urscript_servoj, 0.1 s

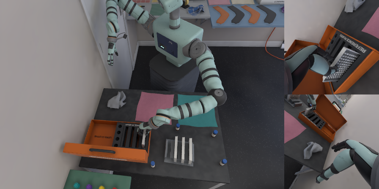R joints -34 135 54 123 113 -47 49, 430 -177 274, 0 0 -100, 86 50 0, 81, tips 13 -10 103, 18 89 104, 3 90 105. L joints 62 71 -57 89 99 -49 -11, 600 300 108, 21 13 -97, -65 75 -4, 9, tips 12 -28 104, 17 -49 105, 4 -50 105. Torso joints 242. Base. Camera 805 623 1010, -34 -49 -80, -75 66 -8
servoj([-0.5931, 2.3584, 0.9497, 2.1476, 1.9697, -0.8155, 0.8466]) # right
rq_move(0) # right
set_thumb([0.013, -0.010, 0.103]) # right
set_index([0.018, 0.089, 0.104]) # right
set_middle([0.003, 0.090, 0.105]) # right
servoj([1.0766, 1.2328, -0.9937, 1.5485, 1.7236, -0.8591, -0.1887]) # left
rq_move(226) # left
set_thumb([0.012, -0.028, 0.104]) # left
set_index([0.017, -0.049, 0.105]) # left
set_middle([0.004, -0.050, 0.105]) # left
set_torso([0.242])
set_base([0.000, 0.000, 0.0000])

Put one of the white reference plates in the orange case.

servoj([1.0703, 1.2251, -0.9950, 1.5422, 1.7162, -0.8518, -0.1941]) # left
rq_move(255) # left
set_thumb([0.013, -0.048, 0.097]) # left
set_index([0.017, -0.035, 0.100]) # left
set_middle([0.004, -0.044, 0.102]) # left
set_base([0.000, 0.000, 0.0002])
